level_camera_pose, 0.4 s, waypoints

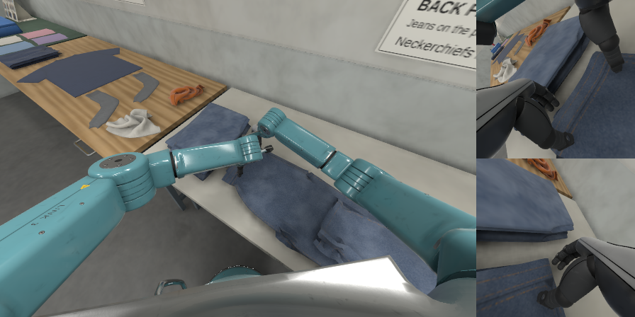R 80 533 487, 1 100 -7, -10 7 99, 56, tips 15 11 124, 21 83 125, 4 83 125. L -18 536 368, 5 100 -6, 63 -7 -78, 56, tips 15 -11 125, 21 -82 125, 4 -82 125. Base. Head -8 52. Camera 1389, 0 79 62, 100 0 0
R520633372501600493490507599056t500500500i500500500m500500500 L495634342505600494563493422056t500500500i500500500m500500500 B500500500 E500500

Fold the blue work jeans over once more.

R521635373501600493490507599057i500501500 L496637343505600495563493422056
